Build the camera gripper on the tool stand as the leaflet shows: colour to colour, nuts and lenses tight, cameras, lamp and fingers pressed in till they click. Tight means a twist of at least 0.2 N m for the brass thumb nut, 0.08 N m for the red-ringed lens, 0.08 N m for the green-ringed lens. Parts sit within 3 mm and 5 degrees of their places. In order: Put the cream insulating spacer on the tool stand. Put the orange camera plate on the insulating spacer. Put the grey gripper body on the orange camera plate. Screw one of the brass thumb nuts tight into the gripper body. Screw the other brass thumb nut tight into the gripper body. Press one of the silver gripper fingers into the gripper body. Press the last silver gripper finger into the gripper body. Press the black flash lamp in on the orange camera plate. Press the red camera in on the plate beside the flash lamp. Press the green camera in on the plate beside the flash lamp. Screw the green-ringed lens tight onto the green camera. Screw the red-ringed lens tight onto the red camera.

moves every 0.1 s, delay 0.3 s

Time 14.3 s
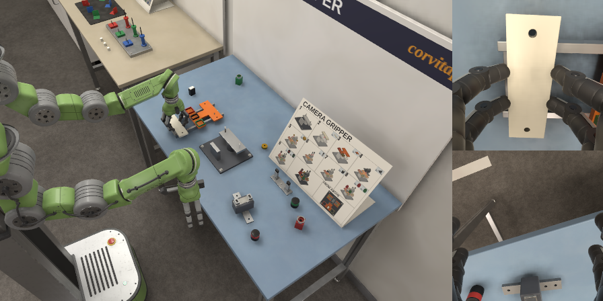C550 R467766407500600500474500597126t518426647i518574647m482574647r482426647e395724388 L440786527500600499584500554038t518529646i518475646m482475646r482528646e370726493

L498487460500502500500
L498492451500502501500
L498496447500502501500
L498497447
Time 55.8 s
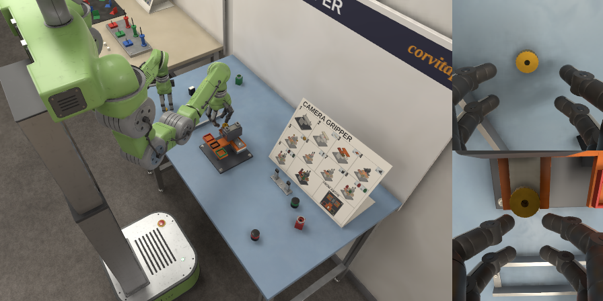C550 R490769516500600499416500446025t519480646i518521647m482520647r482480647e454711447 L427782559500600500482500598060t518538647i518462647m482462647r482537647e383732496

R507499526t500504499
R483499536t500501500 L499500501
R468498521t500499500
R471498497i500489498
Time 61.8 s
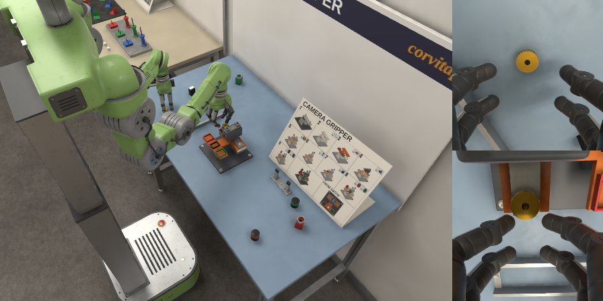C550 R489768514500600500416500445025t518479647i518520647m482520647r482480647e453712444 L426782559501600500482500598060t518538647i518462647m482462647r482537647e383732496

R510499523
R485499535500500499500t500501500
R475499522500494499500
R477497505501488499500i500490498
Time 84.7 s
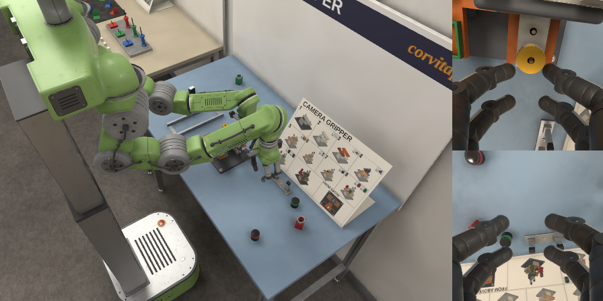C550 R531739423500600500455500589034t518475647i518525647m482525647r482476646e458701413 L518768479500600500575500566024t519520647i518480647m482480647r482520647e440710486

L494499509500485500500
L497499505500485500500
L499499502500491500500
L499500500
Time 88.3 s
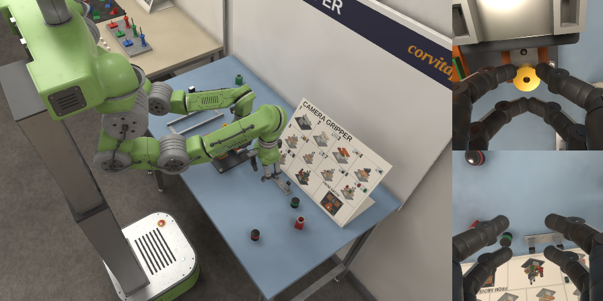C550 R530739424500600500454500589034t518475647i518525647m482525647r482476646e458701413 L513769483500600501592500540013t520513645i518484645m482496643r482506643e436712487

L498497490500517500500
L498498490500511500500i500528486m500521488r500478488
L499498491499505500500
Lt497481490i500528486r500479488
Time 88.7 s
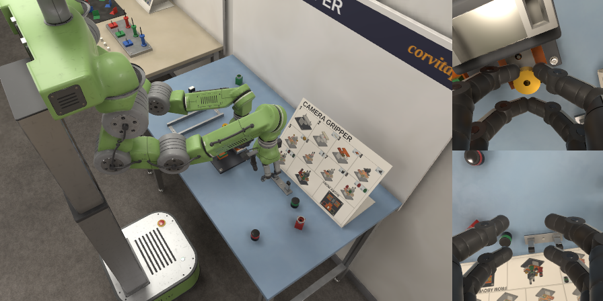C550 R530739425500600500454500589034t518475647i518525647m482525647r482476646e458701413 L512769483500600500599500516011t521512645i518485645m482496643r482506643e436712488

Li500527486m500520488r500480488
Rt500502500i500498500m500498500r500502500 Lt498486494i500521491m500515492r500485492
R501502498500503500500t500504499i500495499m500495499r500504499 Lt500495498i500507498m500505498r500495498
R504504500500507500500t500502500i500499500m500499500r500501500 L499497491t500501500i500500501m500499500r500501500
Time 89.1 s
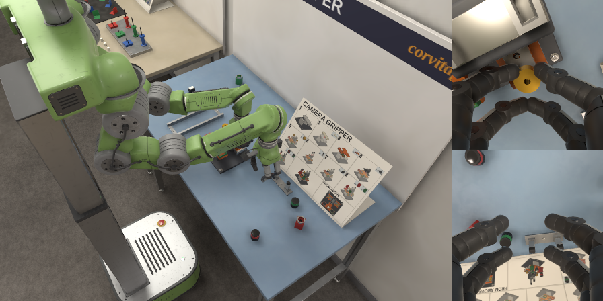C550 R530739424500600500454500589034t518475647i518525647m482525647r482476646e458701413 L512769483500600500600500510012t521512645i518484645m482496643r482506643e435712487

R509508502500513500500 Li500499500m500499500r500501500
R513511504500518500500r500499501e513506503 L499497494t499500499i500499499m500499500r500501500
R517515506501524499500e515504504 L499493497t499500499i500500499m500498500r500502500
R518517509501528499500 L499487498t499503499i500497499m500492501r500507501
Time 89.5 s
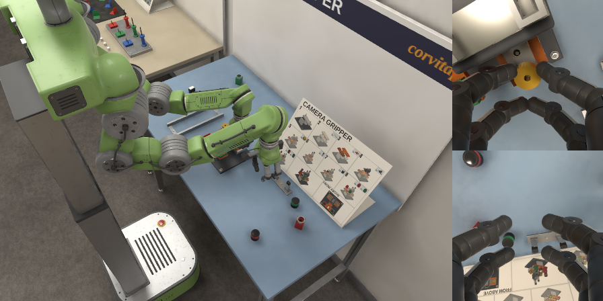C550 R532740425500600499461501592029t518478646i518522646m482522646r482478646e459702413 L512768482500600500600500509018t521516646i518482647m482494644r482507644e435712487

R519518510500529499500 L498477501500499500500t498508500i500493500m500486502r500513502
R519518510500530499500 L496469506500498500500t498507500i500493500m500486502r500513502
R520518510500530499500 L493466516500493500500i500497500m500489501r500510501
R520518509500530499500 L490469526500488500500t499501500i500501500m500494501r500506501
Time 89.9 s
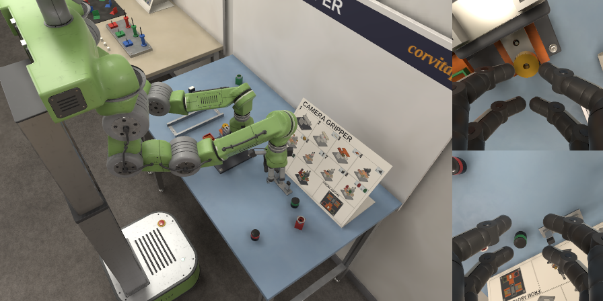C550 R540747427499600500497500600030t518477647i518523647m482523647r482477647e465705414 L513764480500600500600500509024t520519646i518479646m482489644r482512644e436711487

R519517510500530499500 L486479537500485500500
R519518510500530499500 L483491544500483501500
R520519509500530498500 L481499548500483501500
R519519509500529498500 L481503550500484501500m500499500
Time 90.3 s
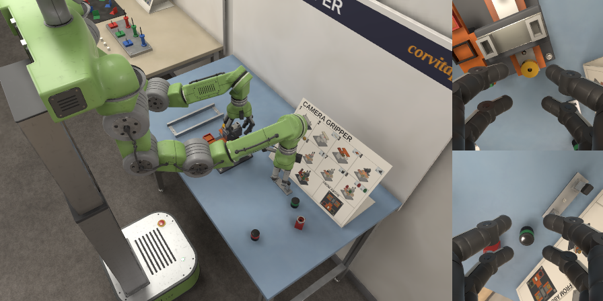C550 R549756432499600500540501592030t518477647i518523647m482523647r482477647e474710417 L510751488502600500598499521034t518525646i518474646m482476646r482524646e435709489

R516519508501525498500 L481505550500484501500
R512518506501520499500 L482506550500484501500
R507515503500512499500 L482507549501484501500
R502510501500505499500 L482507549501484501500
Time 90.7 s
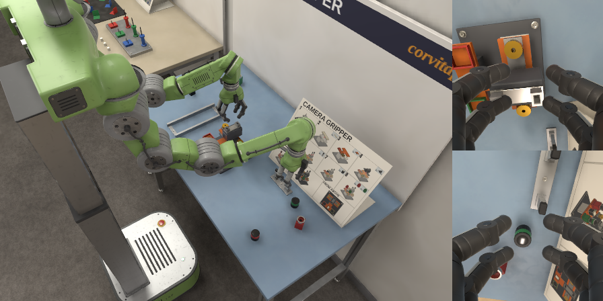C550 R558764436499600499575501566030t518477647i518523647m482523647r482477647e482713419 L503751509501600499590499544034t518525646i518475646m482476646r482524646e429711497

R499505500 L482508549500484500500
L482507550500484500500
R498499500500500499500 L483507549501484500500
L484508547501484500500
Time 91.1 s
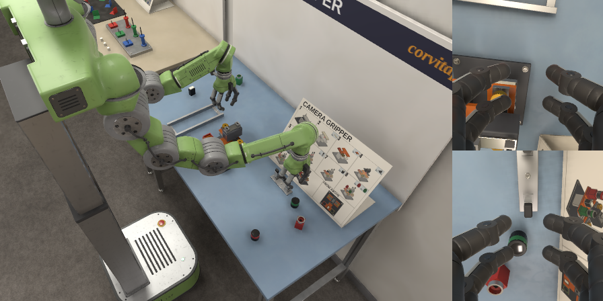C550 R561770437499600500584501554030t518477647i518523647m482523647r482477647e486714420 L495755533500600499574500567034t518525646i518475646m482475646r482524646e424713508

L486507541501486500500
L488505534500489500500
R499499500 L491503523501492500500
L494501514501495500500
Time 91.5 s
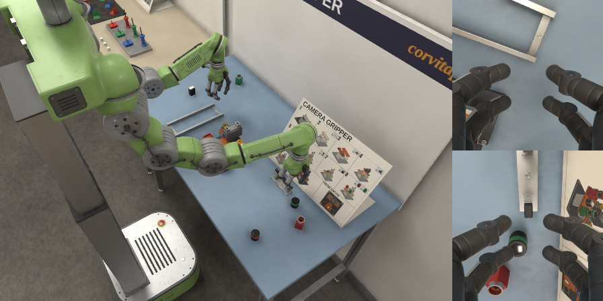C550 R561770437500600500584500554030t518477647i518523647m482523647r482477647e485714420 L489758550500600499559500581034t518525646i518475646m482475646r482524646e423714514

hold
L498499501
hold
hold
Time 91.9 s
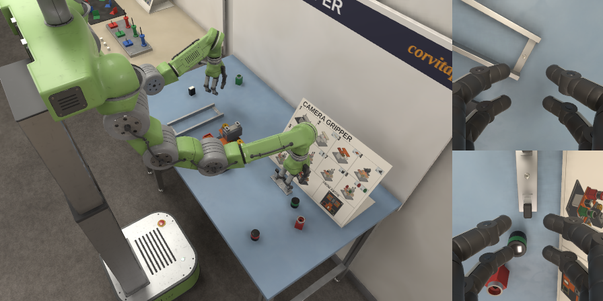C550 R561770437500600500584500554030t518477647i518523647m482523647r482477647e485714420 L486759560500600500550500586034t518525646i518475646m482475646r482524646e422714519

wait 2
L500499498
L500499496
L500500496
L499500498
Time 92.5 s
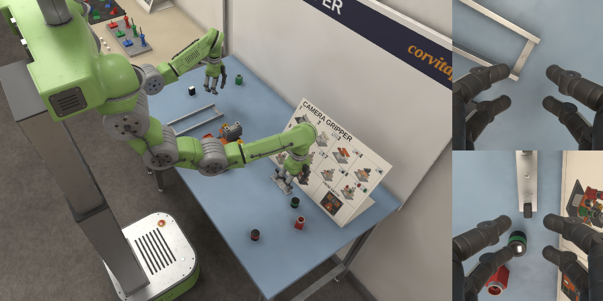C550 R561771437500600500584500554030t518477647i518523647m482523647r482477647e485714420 L486759559500600500550500586034t518525646i518475646m482475646r482524646e422714519

hold
hold
R499500500r500501500
R499506501t500505500i500495500m500495500r500505500
R498512501
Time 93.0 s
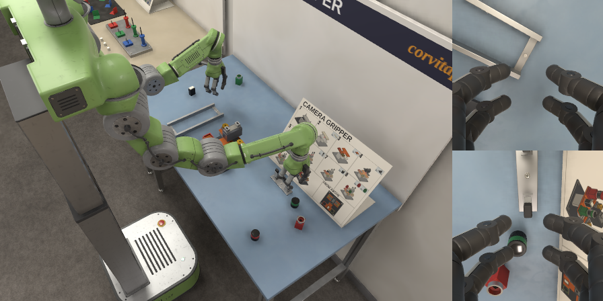C550 R561771437500600500584500554030t518477647i518523647m482523647r482477647e485714420 L486760558500600500550500586034t518525646i518475646m482475646r482524646e422714518

R498516501t500505500i500495500m500495500r500505500
R499517500t500505500i500495500m500495500r500505500
R499513500t500505500i500495500m500495500r500505500
R499508500t500505500i500495500m500495500r500505500
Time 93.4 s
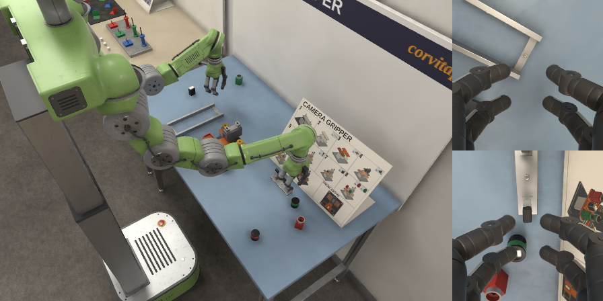C550 R561774437500600500584500554022t518482647i518519647m482519647r482481647e485714420 L486760558500600500550500586034t518525646i518475646m482475646r482524646e422714518

R498504500t500505500i500495500m500495500r500505500
Rt500505500i500495500m500495500r500505500
Rt500505500i500495500m500495500r500506500
Rt500499500i500500499m500495500r500506500
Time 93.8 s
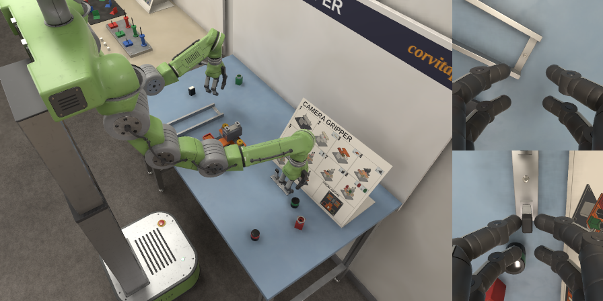C550 R561780437500600500584500554010t518488647i518514647m482514647r482486647e485716420 L486760558500600500550500586034t518525646i518475646m482475646r482524646e422714518

R499499500i500500499m500495500r500506500
Rt500503499i500496499m500499499r500502499
Rt500514495i500482493m500486493r500514492
Rt500523488i500469483m500473483r500527482
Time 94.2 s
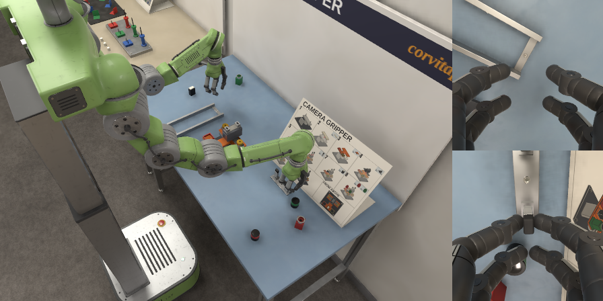C550 R561780437500600500584500554008t518489647i518513647m482508647r482493647e485716420 L486760558500600500550500586034t518525646i518475646m482475646r482524646e422714518

R499498500t500528484i500461475m500466476r500534476
R499493500t500526484
R498486500r500532477
R496475503
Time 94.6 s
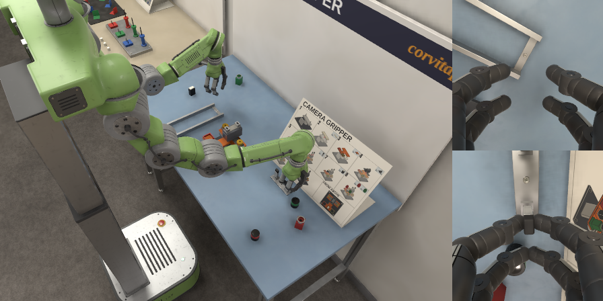C550 R561780437500600500584500554004t518492646i518512647m482506645r482496645e485716420 L486760558500600500550500586034t518525646i518475646m482475646r482524646e422714518

R492466508501500500500m500467478
R484463518
R476464528
R470470535
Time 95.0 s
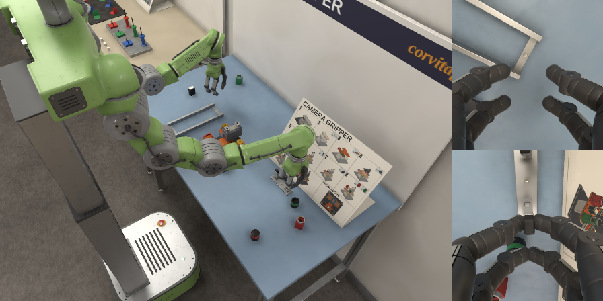C550 R560772438501600500584500554003t518492646i518511647m482506645r482496645e485715421 L486760558500600500550500586034t518525646i518475646m482475646r482524646e422714518

R467477539
R466481540
R466482541500500500500
R466482540
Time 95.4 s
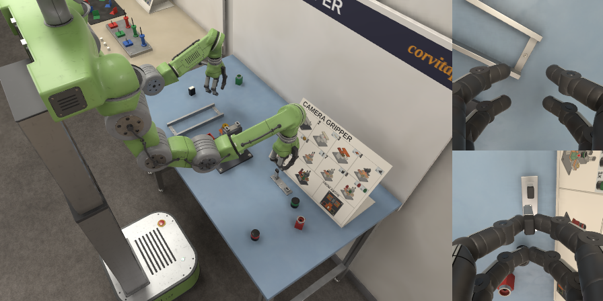C550 R550759451501600501584499554003t518492646i518511647m482505645r482496645e479714424 L486760558500600500550500586034t518525646i518475646m482475646r482524646e422714518

R466482541501500501500e487489514 Le501500501
R466482540
R466482540501500500500
R466483540
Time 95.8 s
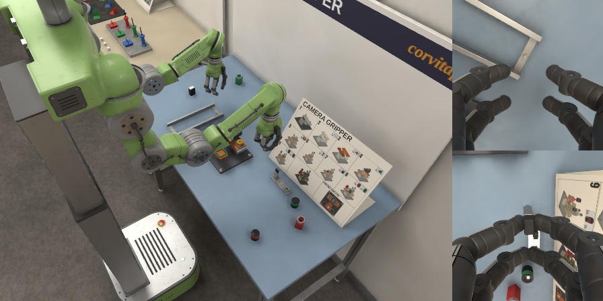C550 R536751468502600500584498554003t518492646i518511647m482505645r482496645e472714430 L486760558500600500550500586034t518525646i518475646m482475646r482524646e422714518

R467483540
R469487536
R474492530
R483499519
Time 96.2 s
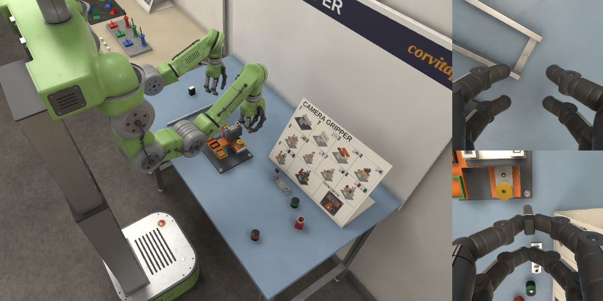C550 R520743488502600501584497554003t518492646i518511647m482505645r482496645e465709438 L486760558500600500550500586034t518525646i518475646m482475646r482524646e422714518

R491504509501500500500
R497504502
hold
hold
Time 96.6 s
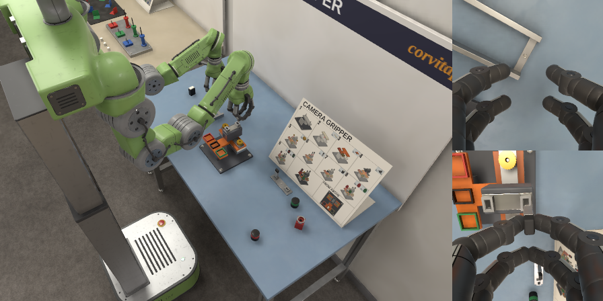C550 R512742497502600501584498554003t518492646i518511647m482505645r482496645e464708442 L486760559500600500550500586034t518525646i518475646m482475646r482524646e422714518

hold
hold
hold
R499499498
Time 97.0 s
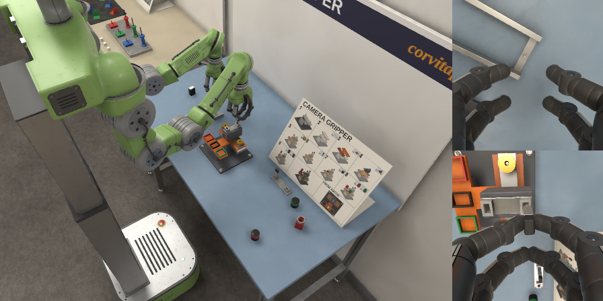C550 R512743497502600502584497554003t518492646i518511647m482505645r482496645e463709442 L486760558500600500550500586034t518525646i518475646m482475646r482524646e422714518

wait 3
R499500498
R498502498501501499500
R498504498t501525485i500461474
R498505498
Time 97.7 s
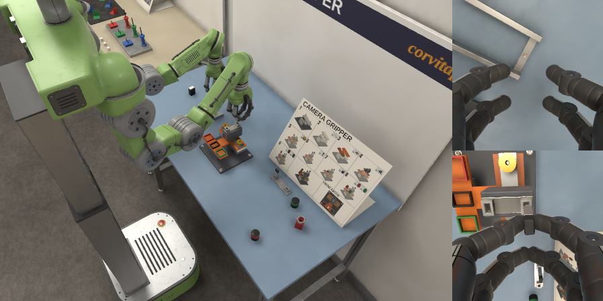C550 R512743497502600502584497554003t518492646i518511647m482505645r482496645e463709442 L486760558500600500550500586034t518525646i518475646m482475646r482524646e422714518

R499505499
R499505499e499501500
R499505499e499500500
R499505499e499502500
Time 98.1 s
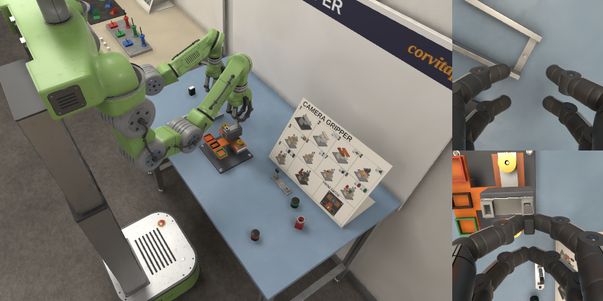C550 R512744496503600503585496553003t519492646i518511647m482505645r482496645e462711441 L486760559500600500550500586034t518525646i518475646m482475646r482524646e422714518

R499505499e500503501
R499505499e499502500
R499505499e499502500
R499507498e499503500
